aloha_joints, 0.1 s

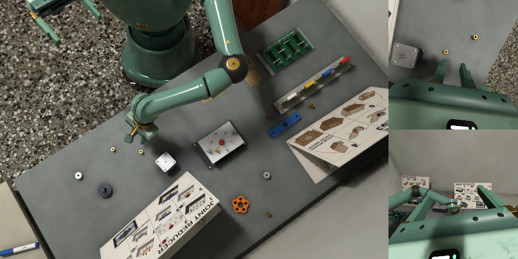R joints 112 44 -49 135 -131 70 20, 440 -32 520, 60 78 -15, 79 -57 22, 110. L joints 100 30 -96 92 -126 76 12, 612 91 96, 29 -20 -94, -55 -84 1, 32. Torso joints 202. Base. Camera 806 327 1241, -22 -4 -98, -18 98 0
[1.751, 0.521, -1.669, 1.608, -2.203, 1.327, 0.201, 0.29, 1.951, 0.770, -0.848, 2.358, -2.290, 1.229, 0.357, 1.00, 0.202, 0.000, 0.000, 0.000]

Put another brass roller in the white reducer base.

[1.721, 0.347, -1.661, 1.422, -2.216, 1.302, 0.206, 0.29, 1.950, 0.771, -0.847, 2.358, -2.289, 1.227, 0.357, 1.00, 0.202, 0.000, 0.000, 0.000]
